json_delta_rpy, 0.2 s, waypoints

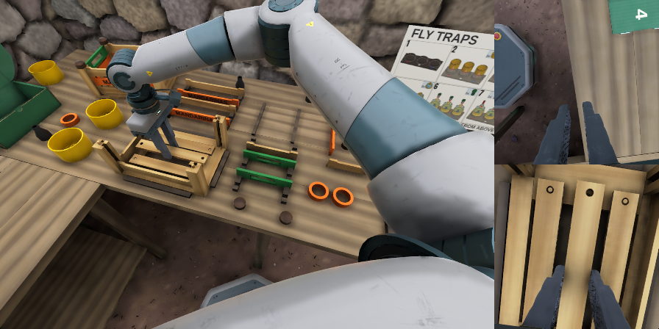R 600 71 46, -3 -5 -100, -82 57 0, 33. L 381 436 218, 0 0 -100, 57 82 0, 18. Base. Head -18 54. Camera 124 -20 559, 55 -19 -81, -32 -95 0

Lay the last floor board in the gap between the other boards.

{"right": {"position": {"x": -0.2, "y": 0.3, "z": -9.0}, "rotation": {"roll": 0.0, "pitch": -0.1, "yaw": 0.0}, "grip": 0.18}, "left": {"position": {"x": 0.2, "y": -0.1, "z": 0.0}}, "base": {"forward": -0.1, "left": 0.0, "turn_left": 0.0}}
